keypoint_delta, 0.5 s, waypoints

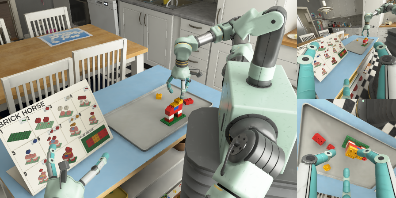R 164 715 1192, 0 100 0, -77 0 -64, 62, tips 0 -39 146, 34 19 146, -34 19 146. L -184 559 542, 7 14 99, 92 -38 -2, 142, tips 0 82 147, 71 -41 147, -71 -41 147. Base. Camera 1676, 1 54 84, 100 -1 0

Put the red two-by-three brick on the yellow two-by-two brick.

R574566605511499491485499513t500500500i500500500m500500500 L500500500 B500500500
